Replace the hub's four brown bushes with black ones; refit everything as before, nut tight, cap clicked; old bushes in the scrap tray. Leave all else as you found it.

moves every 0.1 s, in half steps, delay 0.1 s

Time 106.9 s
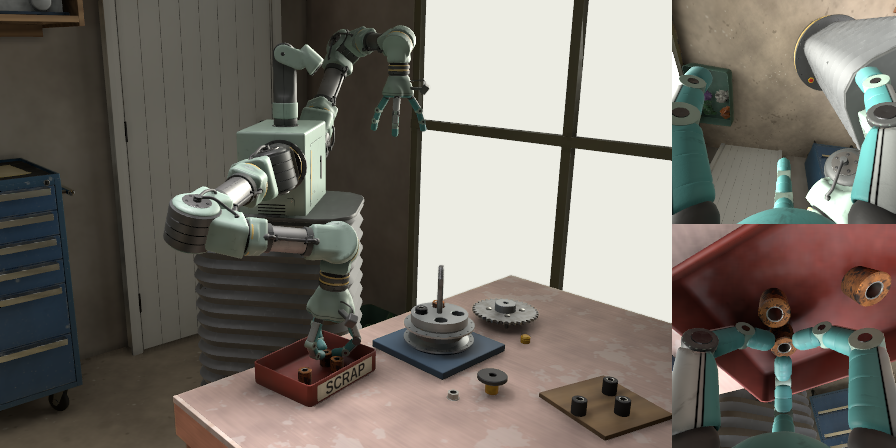C515 R493655565489599500401489508021t500481632i517509632m484508631e433581548 L543562739500600500484500401142t500582647i571459647m429459647e505506798

Rt500496500i503502500m497502500
hold
Rt500497500i501501500
Rt500499500m499501500
Rt500500501m499501501
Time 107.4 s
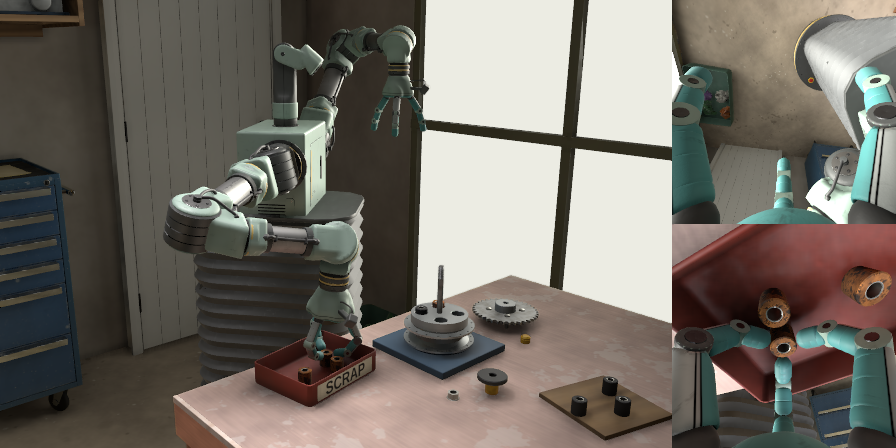C515 R493655565489599500401489508029t500476632i520511632m481510631e433581548 L543562739500600500484500401142t500582647i571459647m429459647e505506798

Ri501501501m499501501
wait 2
R497484501503500499500e494510504
R499468502503498499500t500498500i501501500m498501500
R505448504503486499500
R513436510501472498500
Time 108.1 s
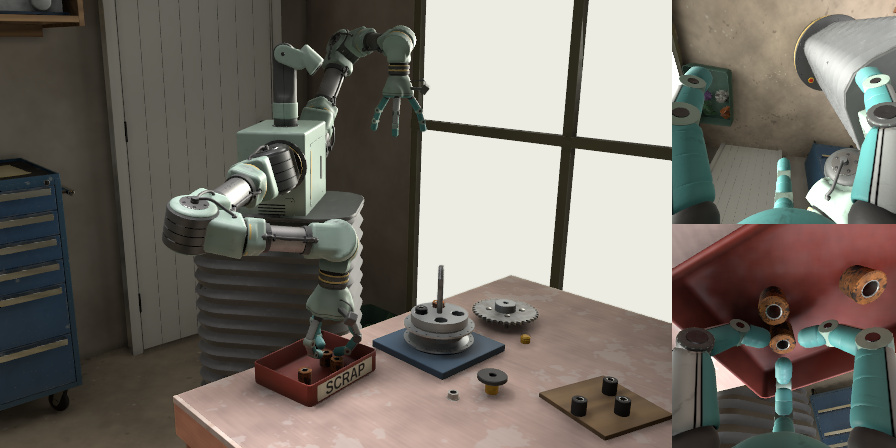C515 R493653565490599501401490507031t500476633i521512633m480511632e432582548 L543562739500600500484500401142t500582647i571459647m429459647e505506798

R535422520499454497500
R558414531499440497500
R580414541498432499500
R591418546498430499500
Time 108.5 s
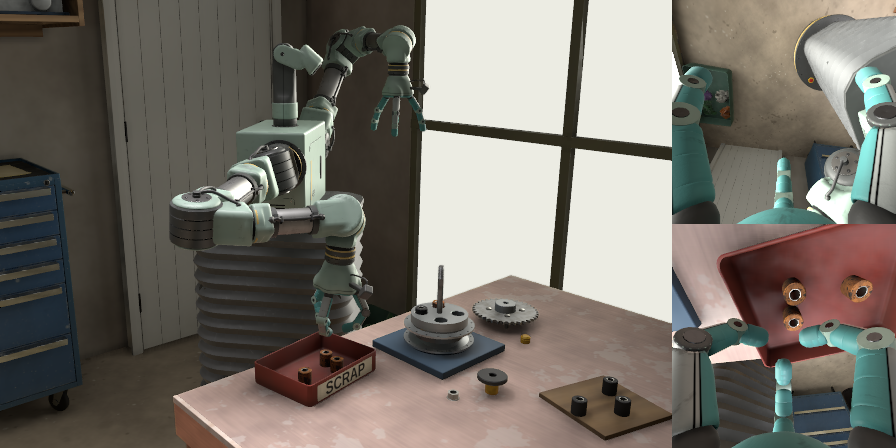C515 R499640568491600499402491483034t500475633i521512633m478512632e438579546 L542561739500600500484500401142t500582647i571459647m429459647e505506798

R596424550498430499500
R596426550498430499500
R596426550497430501500
R596426550496430500500e628440514
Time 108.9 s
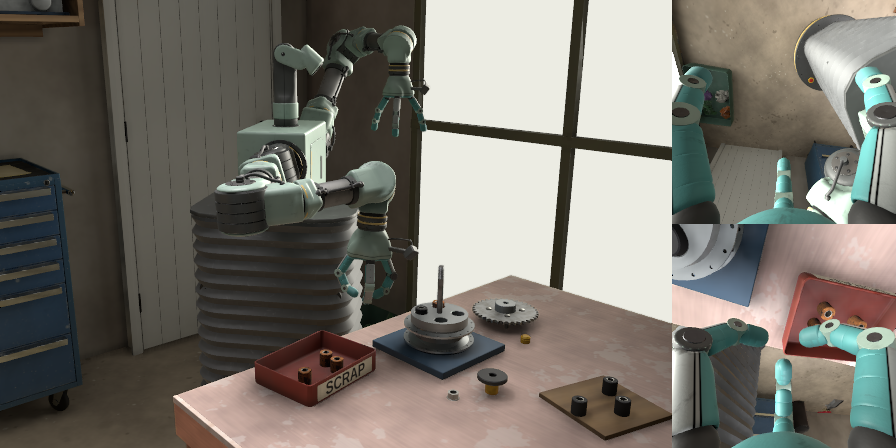C515 R516627576493600494418491443034t500475633i521512633m478512632e460571543 L543562739500600500484500401142t500582647i571459647m429459647e505506798

R596426550495430502500
R597428548495430502500
R600436550496430505500
R602450551496432505500
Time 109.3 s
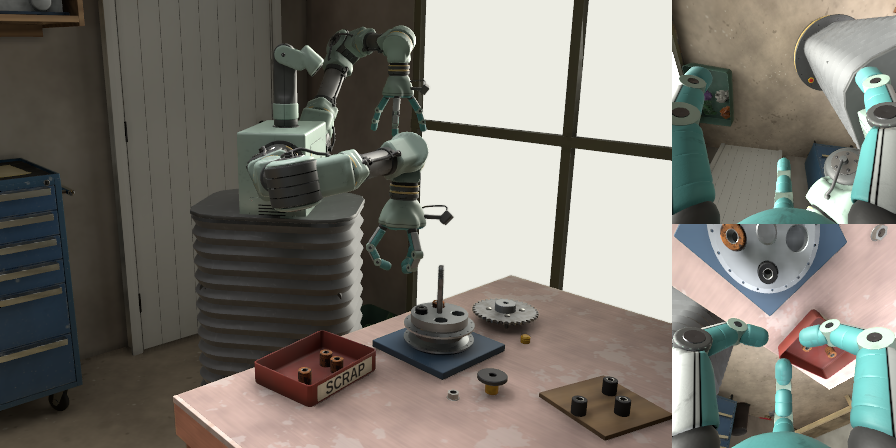C515 R534614584496599489450488414034t500475633i521512633m478512632e482560546 L543562739500600500484500401142t500582647i571459647m429459647e504506798

R593494547496440505500
R577540539497450503500
R547586526497470501500
R523604513498486499500
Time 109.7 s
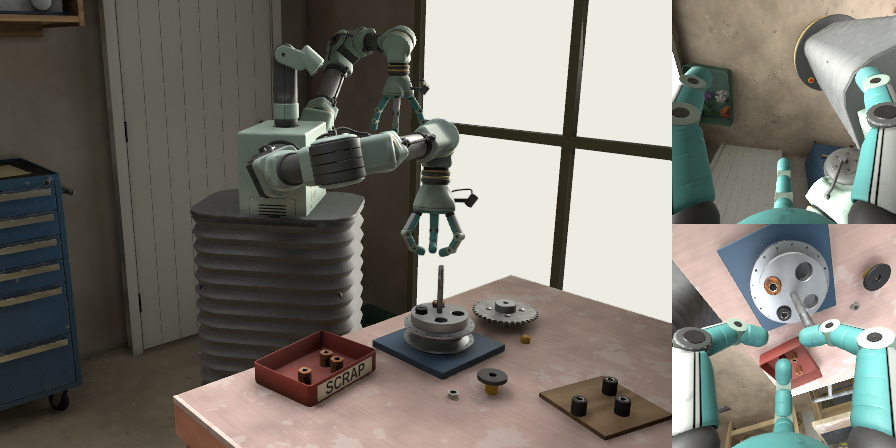C515 R551611592497599485486484402034t500475633i521512633m478512632e500554554 L543562739500600500484500401142t500582647i571459647m429459647e504506798

R505598504
R497574501
R497542501
R497518501
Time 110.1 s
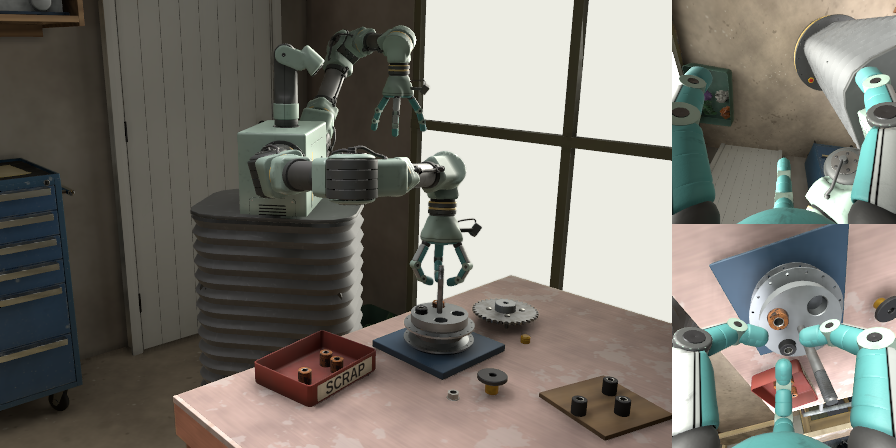C515 R554629594498599484493483402034t500475633i521513633m478512632e505562555 L543562739500600500484500401142t500582647i571459647m429459647e504506798

hold
hold
hold
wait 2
R496496498
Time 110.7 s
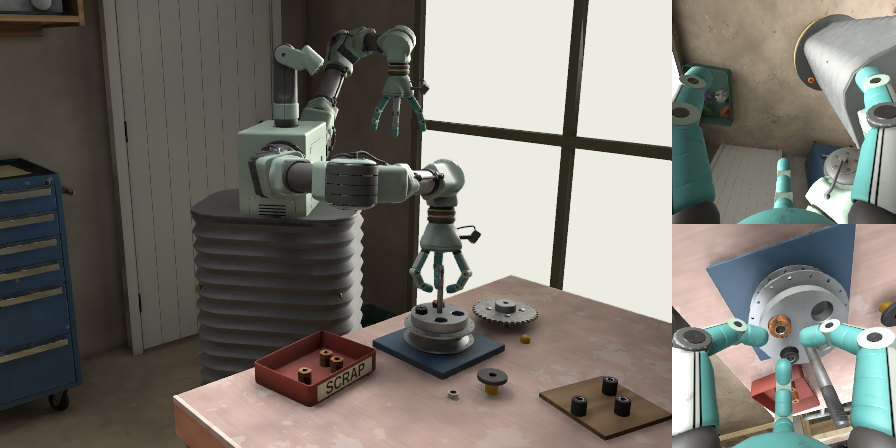C515 R554631594498599484492484402034t500475633i521513633m478512632e505564555 L543562739500600500484500401142t500582647i571459647m429459647e504506798

hold
hold
R497498501
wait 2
R499512502
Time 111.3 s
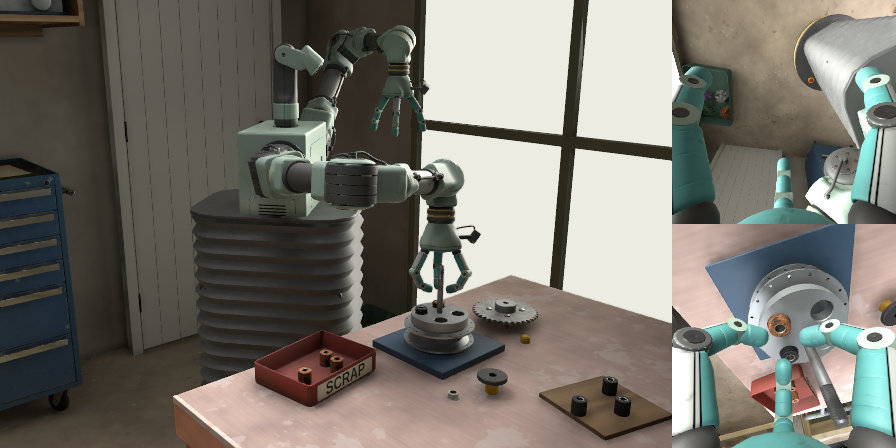C515 R554631594498599484492484402034t500475633i521513633m478512632e505564554 L543562739500600500484500401142t500582647i571459647m429459647e504506798

R499524502
R497532501
R497532501
R497528501
